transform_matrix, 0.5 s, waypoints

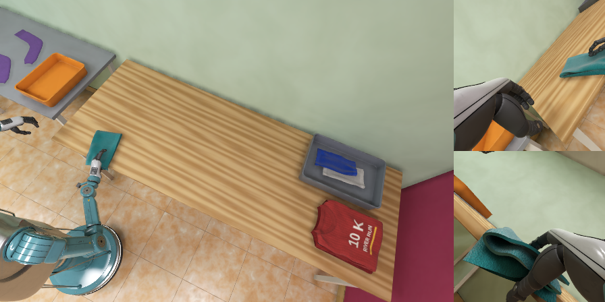R 565 -99 1, 75 10 -65, 64 8 76, 96, tips 15 -10 124, 21 100 126, 4 104 125. L 578 249 162, 23 -12 -97, -86 43 -26, 37, tips 15 -21 124, 21 -73 126, 4 -73 125. Base. Camera 186 -849 1296, 44 4 -90, 24 -97 8
right matrix: -0.127 0.644 0.754 0.565 0.992 0.078 0.101 -0.099 0.006 0.761 -0.649 0.001; gripper: 0.096; thumb: 0.015 -0.010 0.124; index: 0.021 0.100 0.126; middle: 0.004 0.104 0.125
left matrix: -0.447 -0.864 0.232 0.578 -0.894 0.432 -0.116 0.249 0.000 -0.259 -0.966 0.162; gripper: 0.037; thumb: 0.015 -0.021 0.124; index: 0.021 -0.073 0.126; middle: 0.004 -0.073 0.125
base: 0.000 0.000 0.000

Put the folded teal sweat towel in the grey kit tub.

right matrix: -0.127 0.680 0.722 0.553 0.992 0.082 0.097 -0.101 0.007 0.728 -0.685 0.009; gripper: 0.059; thumb: 0.015 0.006 0.124; index: 0.021 0.083 0.126; middle: 0.004 0.080 0.125
left matrix: -0.447 -0.864 0.232 0.578 -0.895 0.432 -0.116 0.249 0.000 -0.259 -0.966 0.162
